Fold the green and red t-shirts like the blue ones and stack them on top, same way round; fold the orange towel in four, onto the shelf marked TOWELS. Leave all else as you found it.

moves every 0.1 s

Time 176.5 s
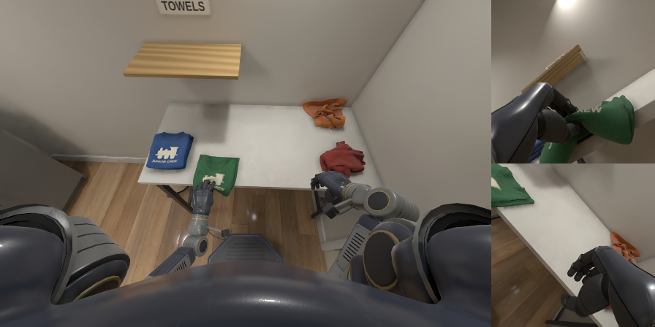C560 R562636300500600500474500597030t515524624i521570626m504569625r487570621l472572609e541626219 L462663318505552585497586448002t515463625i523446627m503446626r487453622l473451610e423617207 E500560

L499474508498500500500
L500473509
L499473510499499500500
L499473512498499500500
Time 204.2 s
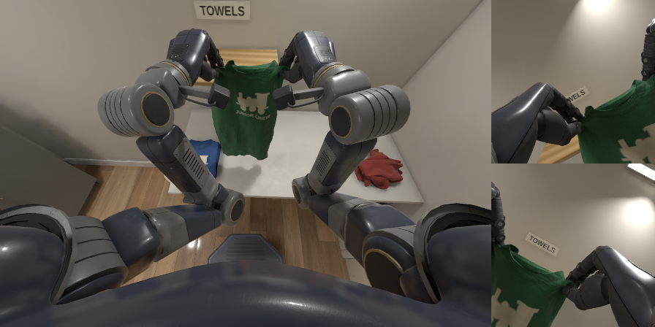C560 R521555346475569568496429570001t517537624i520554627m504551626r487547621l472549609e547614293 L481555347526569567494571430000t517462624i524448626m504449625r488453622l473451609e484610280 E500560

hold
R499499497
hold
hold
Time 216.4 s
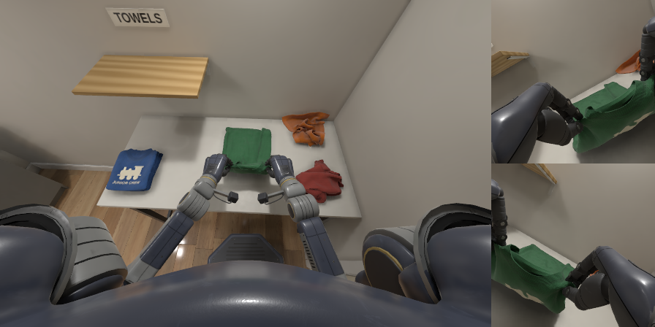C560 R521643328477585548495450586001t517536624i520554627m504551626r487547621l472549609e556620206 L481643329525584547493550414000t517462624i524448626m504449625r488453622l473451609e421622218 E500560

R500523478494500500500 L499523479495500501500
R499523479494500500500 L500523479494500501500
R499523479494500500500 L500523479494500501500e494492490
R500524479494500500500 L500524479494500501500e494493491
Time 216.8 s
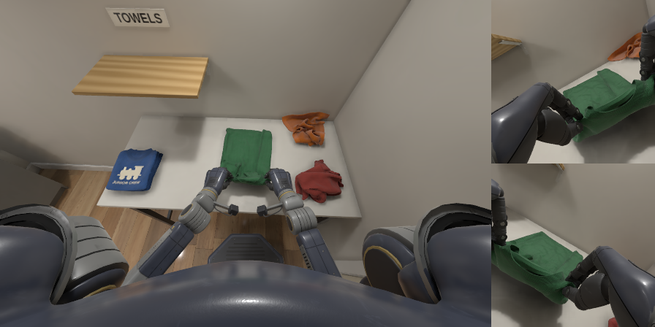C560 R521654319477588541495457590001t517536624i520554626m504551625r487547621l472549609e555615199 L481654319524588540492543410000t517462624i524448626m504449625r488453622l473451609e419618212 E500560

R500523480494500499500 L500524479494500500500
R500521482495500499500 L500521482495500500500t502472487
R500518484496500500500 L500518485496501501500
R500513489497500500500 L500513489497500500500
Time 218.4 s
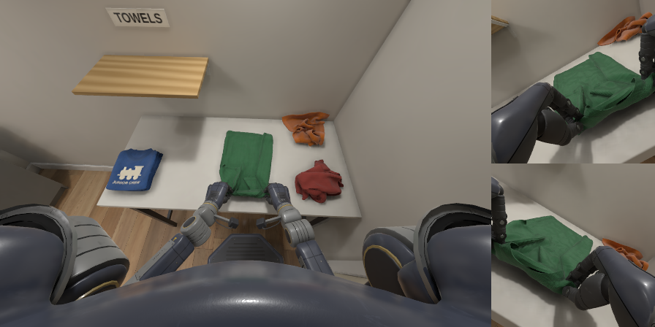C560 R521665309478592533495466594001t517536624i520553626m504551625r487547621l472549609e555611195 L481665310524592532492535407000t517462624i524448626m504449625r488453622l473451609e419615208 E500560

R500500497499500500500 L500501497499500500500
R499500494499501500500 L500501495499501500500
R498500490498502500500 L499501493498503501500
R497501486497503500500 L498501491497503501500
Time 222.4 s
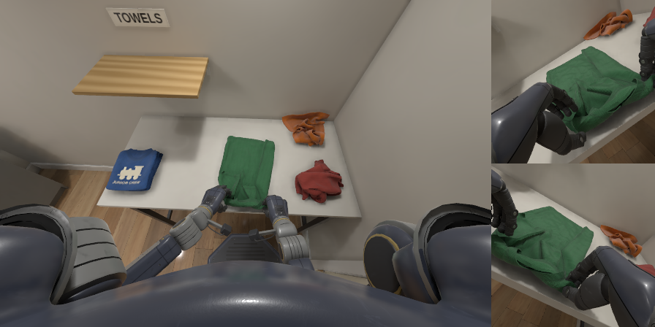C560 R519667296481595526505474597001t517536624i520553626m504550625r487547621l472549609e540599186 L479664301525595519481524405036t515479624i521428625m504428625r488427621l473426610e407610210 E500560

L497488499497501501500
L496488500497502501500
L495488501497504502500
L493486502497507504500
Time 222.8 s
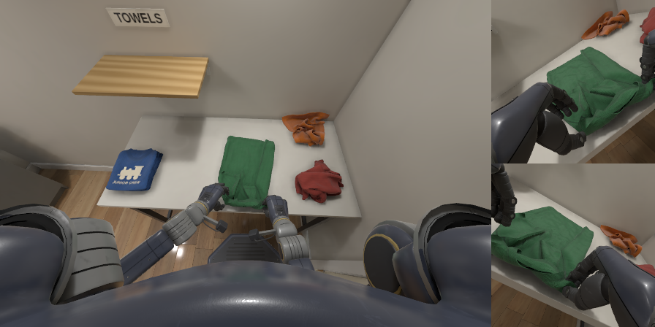C560 R519667296481595526505474596001t517536624i520553626m504550625r487547621l472549609e540599186 L477659301523596513477519405036t515479624i521428625m504428625r488427621l473426610e402608215 E500560

L491484504496509504500e473489529
L488483505496510504500e470484532
L487483506497510504500
L487484505497509504500
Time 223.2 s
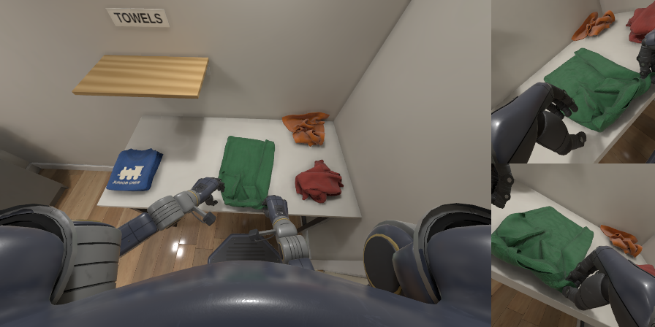C560 R519667296481595526505474597001t517536624i520553626m504550625r487547621l472549609e540599185 L471652303519598505462512408036t515479624i521428625m504428625r488427621l473426610e390602227 E500560

L490486504498506503500
R501500499 L493491503499504502500e491490510
L496495502e496496503
Le499499500
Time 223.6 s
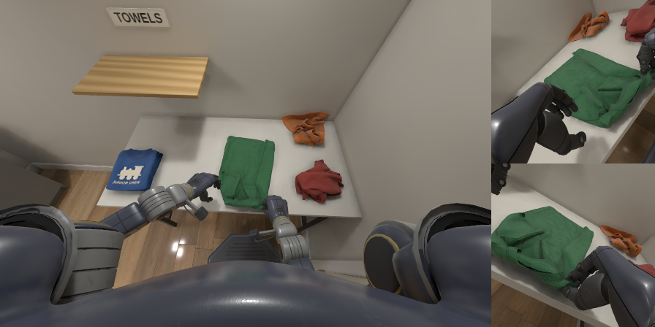C560 R519666296481595526505474597001t517536624i520553626m504550625r487547621l472549609e540599185 L468648304516599502457509410036t515479624i521428625m504428625r488427621l473426610e385597233 E500560

L501499499500500500500
hold
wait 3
Rt500520492i500488495m500498498r500505501l499505501
Rt499502498i501503499m499510500r499515501l498515501
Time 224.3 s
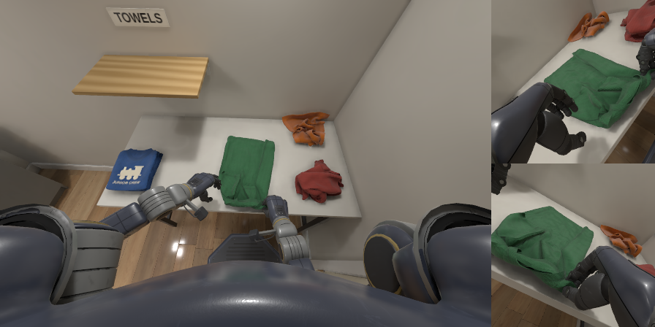C560 R519667296481595526505474597001t517536624i521554627m504552625r487550622l472552610e540599185 L468648304516599502457509410036t515479624i521428625m504428625r488427621l473426610e385597233 E500560

Rt498490500i501513500m500518501r499519501l500521500
Rt497486501i500514499m500517500r500513500
Rt498485501i500515499m500512500r501509499
Rt499494500i500507499m500504499r501505499l501504500
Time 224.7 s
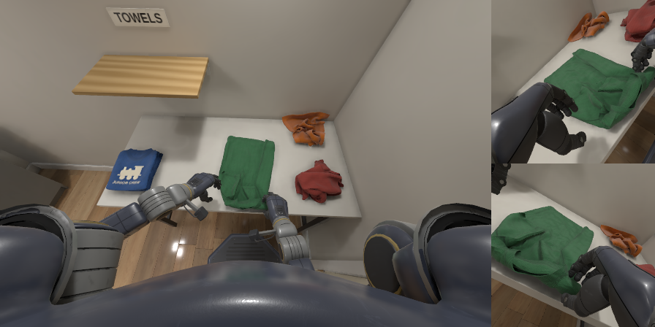C560 R519667296481595526505474597031t515523624i521570625m504570625r487567622l472571609e541599185 L468648304517599502457509410036t515479624i521428625m504428625r488427621l473426610e385597233 E500560

Rt500499500i500502500
Rm500499500l500501500
Rt500501500r500501500
Ri500499500
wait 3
R501499500
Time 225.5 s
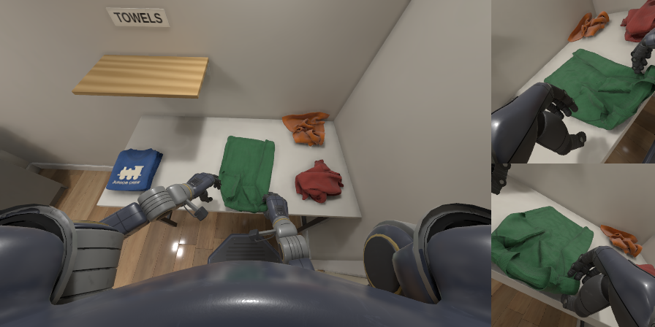C560 R519667296481595526505474597030t515524624i521569626m504569625r487570621l472572609e541599185 L468648304516599502457509410036t515479624i521428625m504428625r488427621l473426610e385597233 E500560

hold
R501499499
R501498499
R501496500499499501500
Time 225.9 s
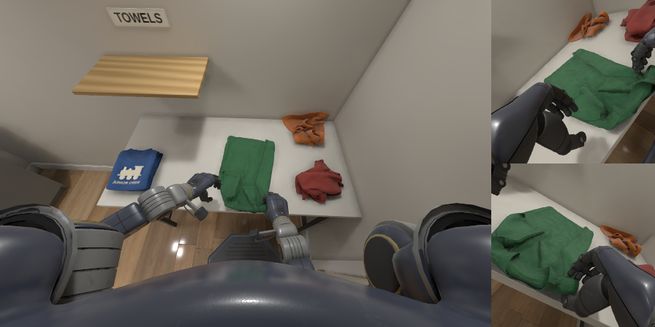C560 R519666296481595526505474597030t515524624i521569626m504569625r487570621l472572609e541599185 L468648304516599502457509410036t515479624i521428625m504428625r488427621l473426610e385597233 E500560

R501494500498499501500
R502491500498499500500
R502488499498498500500
R502486500498497500500
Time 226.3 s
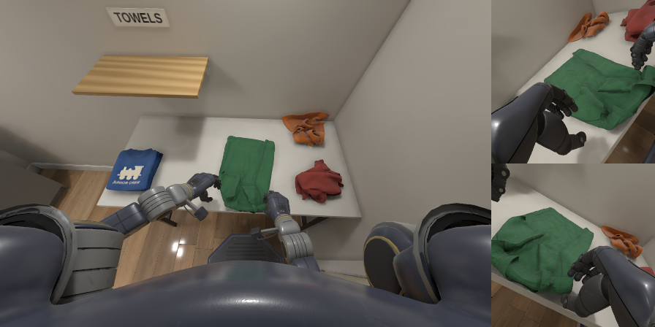C560 R520662296480595523503477597030t515524624i521569626m504569625r487570621l472572609e544600185 L468648304517599502457509410036t515479624i521428625m504428625r488427621l473426610e385597233 E500560

R501486501497494499500
R500486502497490497500
R499486504497485496500
R498485507496483496500
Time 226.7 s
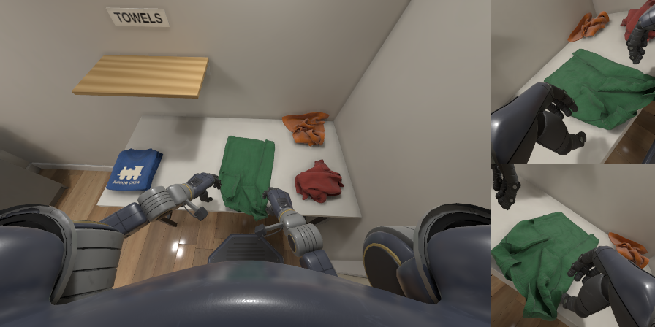C560 R520657296481597517491481598030t515524624i521569626m504569625r487570621l472572609e556605189 L468648304517599502457509410036t515479624i521428625m504428625r488427621l473426610e385597233 E500560

R496483510496482495500
R494482511497482495500
R493483511497483496500 L500500500
R494485509497486496500
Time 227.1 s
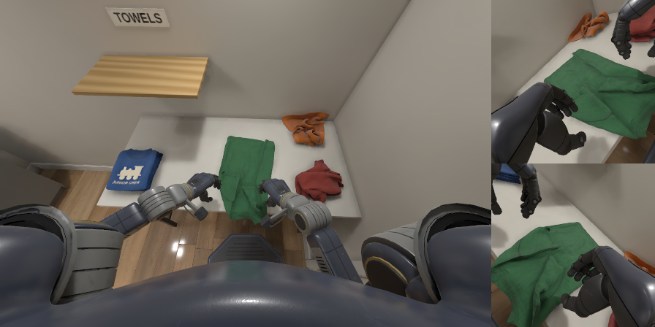C560 R517649301484599506461488591030t515524624i521569626m504569625r487570621l472572609e564617204 L468648304516599502457509410036t515479624i521428625m504428625r488427621l473426610e385597233 E500560

R496488506498490497500
R498492504499494499500
hold
hold
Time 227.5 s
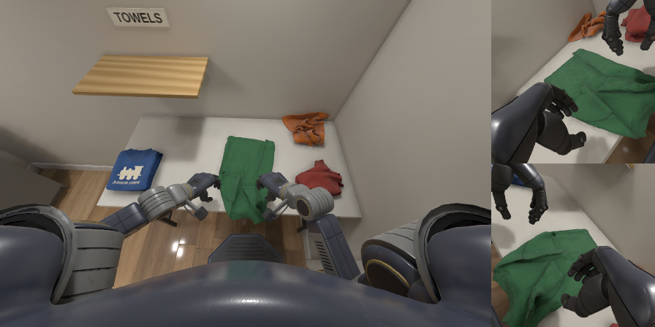C560 R516645303487599503452491587030t515524624i521569626m504569625r487570621l472572609e563622211 L468648304516599502457509410036t515479624i521428625m504428625r488427621l473426610e385597233 E500560

R501500499500500500500
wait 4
R500500499
hold
hold
hold
L500499500
L496494501500502501500e499498498
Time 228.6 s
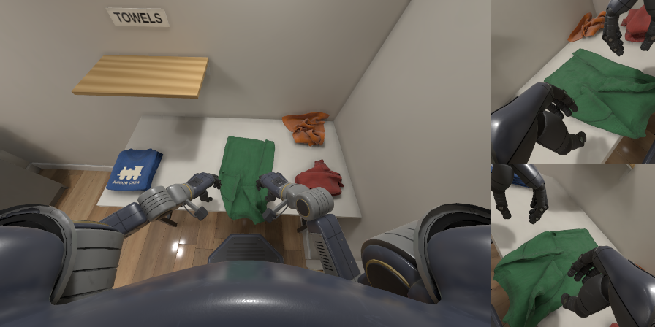C560 R516646303487599503452491587030t515524624i521569626m504569625r487570621l472572609e563622211 L468648304517599502457509410036t515479624i521428625m504428625r488427621l473426610e385597233 E500560

L491488504500504501500e497494497
L486482506501505501500e493488497
L482478508501506502500e491485498
L480476509501507502500e492485499
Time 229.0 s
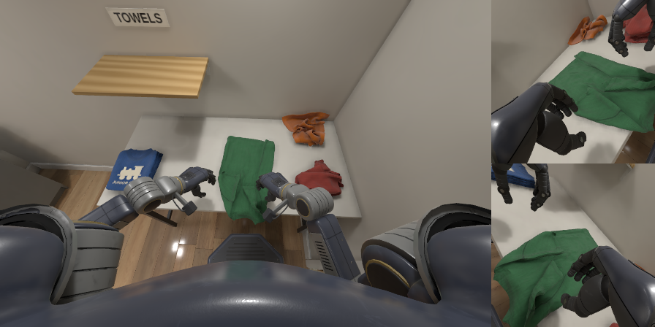C560 R516646303487599503452491587030t515524624i521569626m504569625r487570621l472572609e563622211 L462641307515599502450509414036t515479624i521428625m504428625r488427621l473426610e382593232 E500560

L481476509501508502500e494488498
L485480507501506502500e497495497
L490485505501504501500e500500497
L495492502e501502498
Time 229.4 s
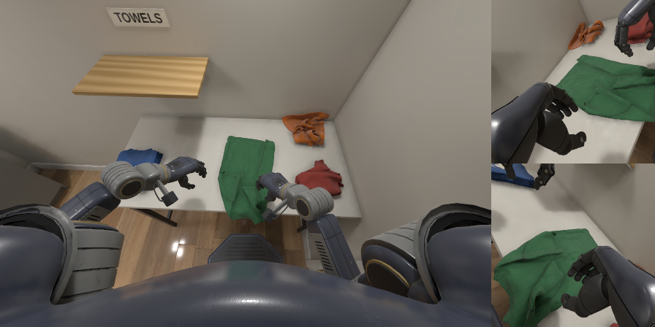C560 R516646303487599503452491587030t515524624i521569626m504569625r487570621l472572609e563622211 L455633310512599502442509419036t515479624i521428625m504428625r488427621l473426610e381590231 E500560

L499497500500501500500e501501499
hold
hold
hold
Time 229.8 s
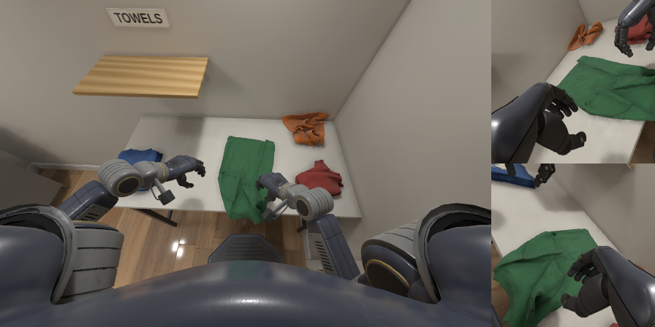C560 R516646303487599503452491587030t515524624i521569626m504569625r487570621l472572609e563622211 L455632310512599502441509419036t515479624i521428625m504428625r488427621l473426610e381590230 E500560

hold
hold
hold
L500500498
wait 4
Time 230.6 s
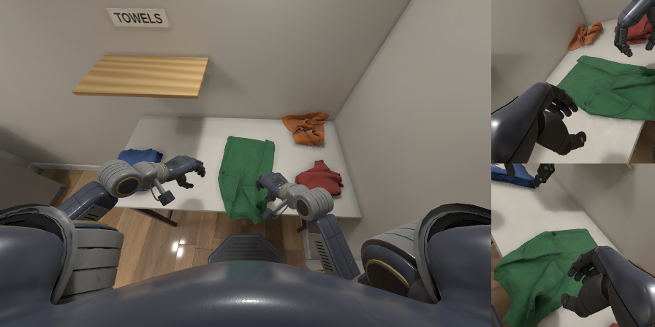C560 R516646303487599503452491587030t515524624i521569626m504569625r487570621l472572609e563622211 L455632310512599502441509419036t515479624i521428625m504428625r488427621l473426610e381590230 E500560

L500501498
L500505497498499499500
L499509494497498499500e506508493
L499513491495497498500e509512488
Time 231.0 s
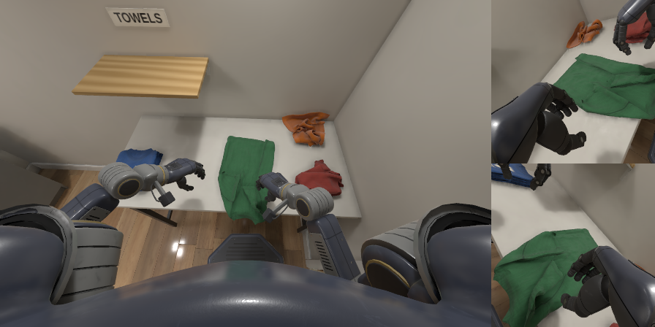C560 R516646303487599503452491587030t515524624i521569626m504569625r487570621l472572609e563622211 L454635308514599499443507418036t515479624i521428625m504428625r488427621l473426610e382591228 E500560

L500516489494497497500e511512486
L501519487493497497500e514514484
L503521485493496496500e517516481
L507522483492496495500e520517480
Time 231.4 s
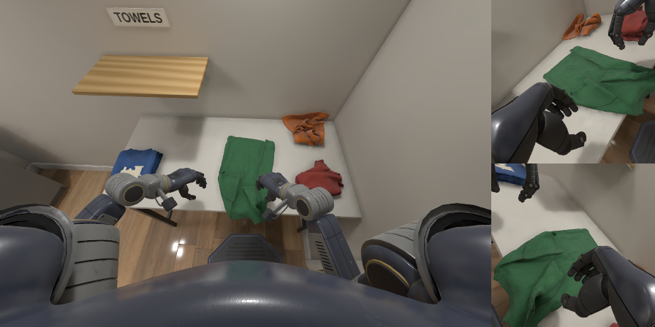C560 R516645303487599503452491587030t515524624i521569626m504569625r487570621l472572609e563622211 L455644302520597489448501414036t515479624i521428625m504428625r488427621l473426610e388597221 E500560

L511523482491497494500e524519481
L516522482491497493500e528521481
L521521483492497491500e532522482
L526519485493499490500e535522485
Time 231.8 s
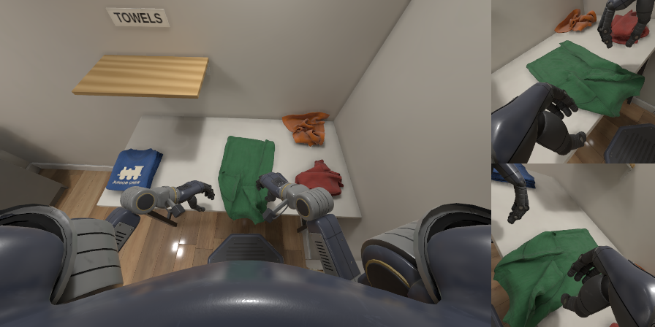C560 R516646303487599503452491587030t515524624i521569626m504569625r487570621l472572609e563622211 L463653294533592479452497412036t515479624i521428625m504428625r488427621l473426610e401606213 E500560

L531515489494500489500e538523489
L536511493496501489500e541524493
L539507499498501489500e543523498
L540502505500502489500e543522504
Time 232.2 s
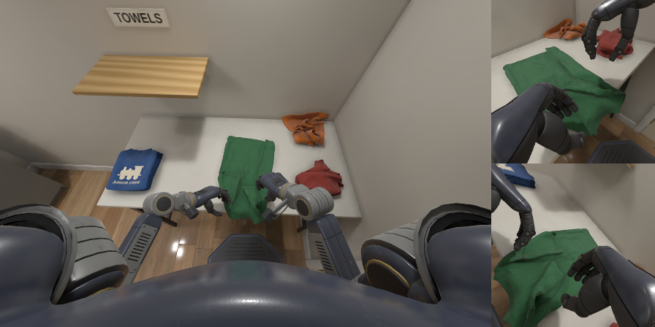C560 R516646303487599503452491587030t515524624i521569626m504569625r487570621l472572609e563622212 L480658292547584474450501413036t515479624i521428625m504428625r488427621l473426610e418616210 E500560

L540497511502504489500e542521510
L539493518505505490500e541521517
L535489524507505491500e538519522
L530486529509506492500e533516527
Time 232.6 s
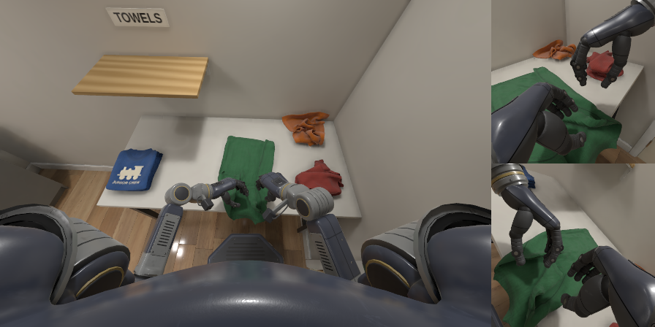C560 R516646303487599503452491587030t515524624i521569626m504569625r487570621l472572609e563622212 L496654301557579476445515418036t515479624i521428625m504428625r488427621l473426610e436625217 E500560

L524484532511506494500e528513532
L516483535512507497500e522511535
L509484537513507500500e516510538
L502485538513506502500e509507539
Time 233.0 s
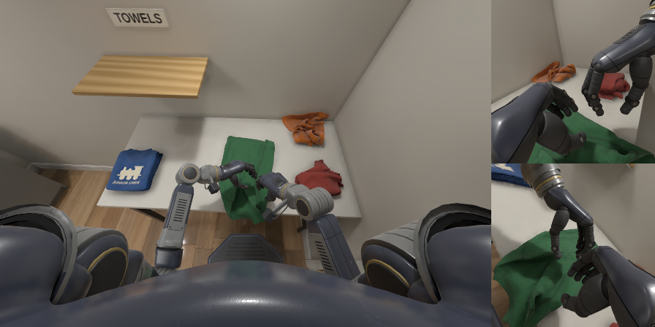C560 R516646303487599503452491587030t515524624i521569626m504569625r487570621l472572609e563622211 L502647318557581484437531429036t515479624i521428625m504428625r488427621l473426610e445630232 E500560

L494487537513506504500
L487489535513506507500
L481492532512506509500e490500535
L475495530510505510500e483498533
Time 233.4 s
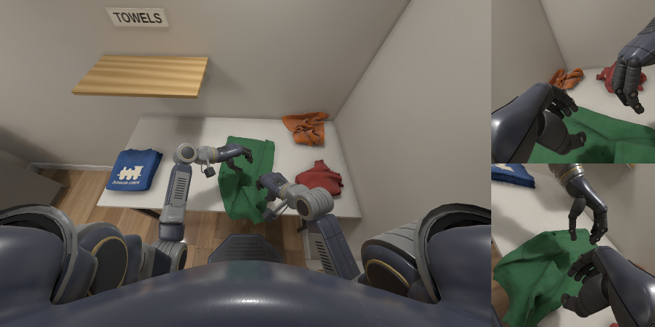C560 R516646303487599503452491587030t515524624i521569626m504569625r487570621l472572609e563622211 L496644333547588494427535441036t515479624i521428625m504428625r488427621l473426610e444631248 E500560

L468499528509505511500e480496530
L466500524508505512500e479494525
L465502520507504512500e478493521
L464503516505503512500e478493517
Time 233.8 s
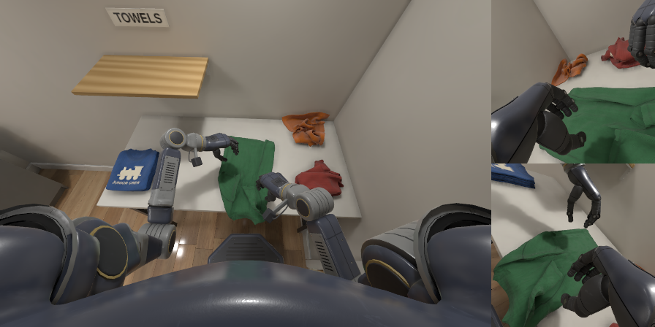C560 R516646303487599503452491587030t515524624i521569626m504569625r487570621l472572609e563622211 L480645343530595502418527450036t515479624i521428625m504428625r488427621l473426610e435629260 E500560

L464504512503503511500e478493514
L465505510502503511500e479492511
L468505507502502510500e480492508
L472504505501501509500e483494505
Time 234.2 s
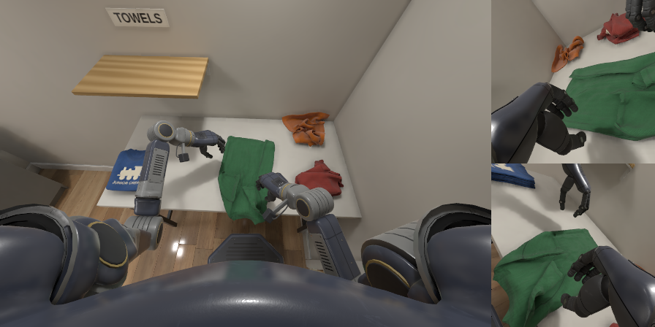C560 R516646303487599503452491587030t515524624i521569626m504569625r487570621l472572609e563622211 L465647348515599504413515454036t515479624i521428625m504428625r488427621l473426610e426626264 E500560

L476503503500501507500e486495504
L481502501500501505500e489495503
L487502500500501504500e492497501
L493501500
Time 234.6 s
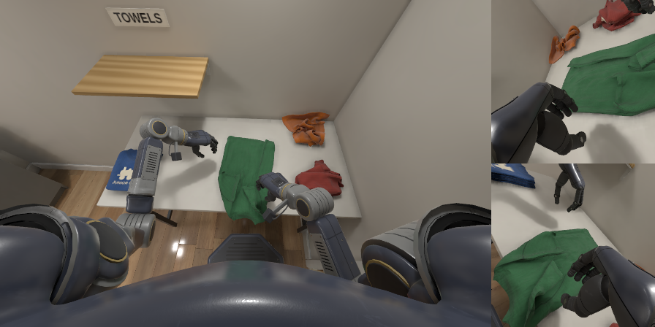C560 R516646303487599503452491587030t515524624i521569626m504569625r487570621l472572609e563622211 L457648348508600504411509455036t515479624i521428625m504428625r488427621l473426610e421624266 E500560

hold
hold
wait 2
B501500500
B510500500
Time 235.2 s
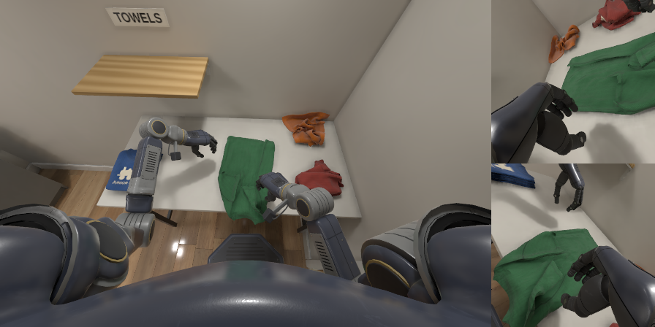C560 R516645303487599503452491587030t515524624i521569626m504569625r487570621l472572609e563622211 L457648349508600504411509455036t515479624i521428625m504428625r488427621l473426610e421623266 E500560

B523500500
B532500500
B532500500
B523500500
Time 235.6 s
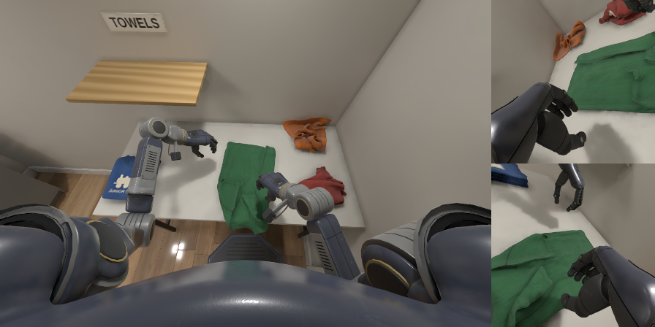C560 R516645303487599503452491587030t515524624i521569626m504569625r487570621l472572609e563622213 L457648349508600504411509455036t515479624i521428625m504428625r488427621l473426610e421624268 E500560

hold
hold
hold
hold
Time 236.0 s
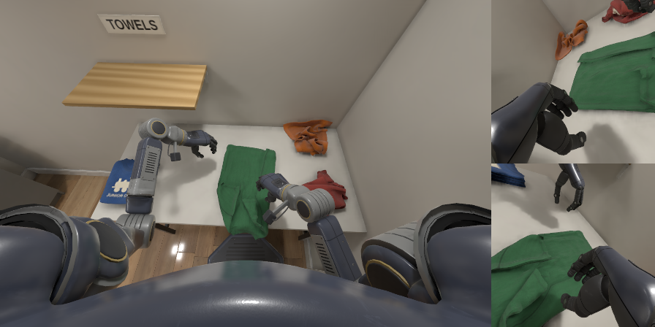C560 R516645302487599503452491587030t515524624i521569626m504569625r487570621l472572609e563622211 L457648348508600504411509455036t515479624i521428625m504428625r488427621l473426610e421624266 E500560

hold
hold
hold
hold
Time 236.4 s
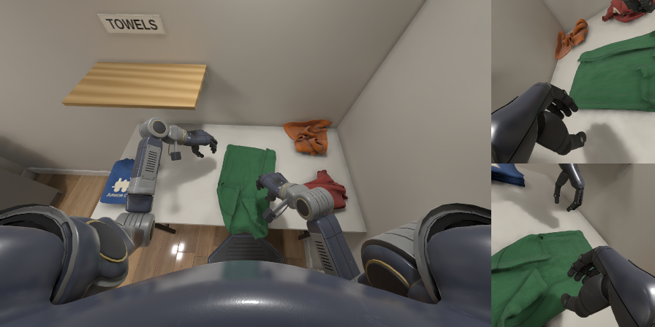C560 R516646303487599502452491587030t515524624i521569626m504569625r487570621l472572609e563622211 L457649348508600503411509455036t515479624i521428625m504428625r488427621l473426610e421623265 E500560

hold
hold
R497500501500498500500t500499500i500501500m500501500r500501500l500501500 L501502500t500499500r500503500l500503500
R493500502500496499500 L502504500t500491499i500504500m500502500
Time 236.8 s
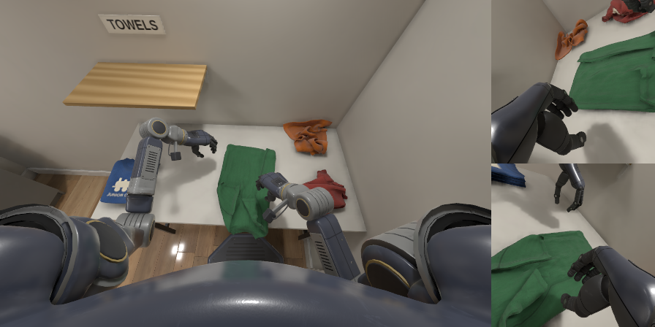C560 R515646303487599502451491586030t515524624i521569626m504569625r487570621l472572609e563622212 L457649349508600504411509455036t515479624i521428625m504428625r488427621l473426610e421624266 E500560

R487500502500493498500 L504507500501501499500t500497500i500503500m500503500l500502500
R481500503500489497500 L506510499501502498500t500491498i500505499
R477501504501486496500 L508513499501502498500t500502500i500501500
R474503505501484496500 L509514500501502497500
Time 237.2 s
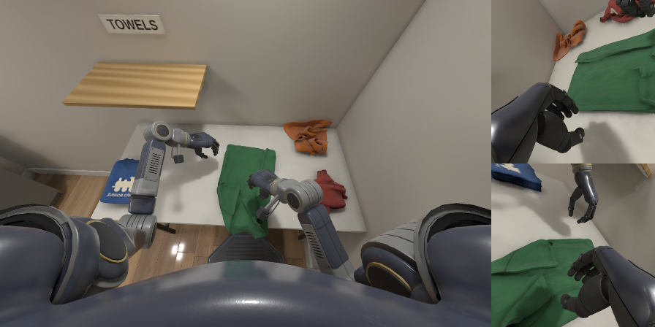C560 R508646304491600501438493578032t515523624i521570626m504570625r487571622l472573609e562626221 L459653349510599504410511457025t515471623i521432625m504431625r488430621l473428610e423624265 E500560

R473504505500484496500 L510514500502502497500
R473504505500484496500 L510512501502502498500
R474505504501484496500 L510511501501502498500
R474506504501483496500 L511510502501502498500
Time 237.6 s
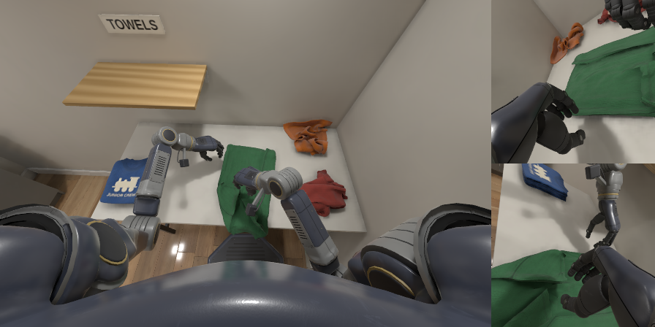C560 R496648307497600500420498560032t515523624i521570626m504570625r487571622l472573609e558630234 L464659349514599506410515460029t515475624i521431625m504431625r488430621l473428610e424625264 E500560

R473506505500484497500 L513508505501504499500
R473507505500486499500 L514507510501506500500
R473510505500486500500 L515506518500507501500
R472511505500486501500 L516505525500507501500
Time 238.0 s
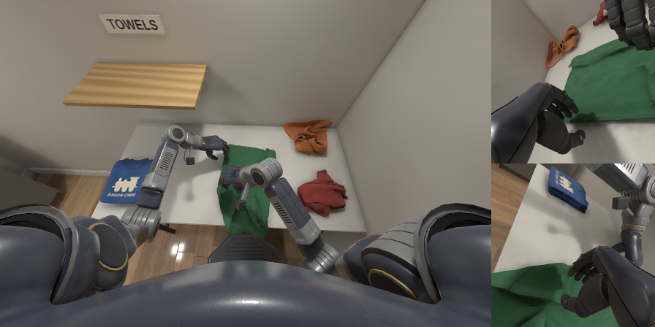C560 R484652309501600500408501540032t515523624i521570626m504570625r487571622l472573609e552631246 L470663354515599505407516467029t515475624i521431625m504431625r488430621l473428610e424623272 E500560

R474512504500487501500 L516504527500508501500
R478514503501487501500 L515504526500507501500
R485515503501489500500 L512505520500506502500
R491515502500492500500 L509506513500505502500
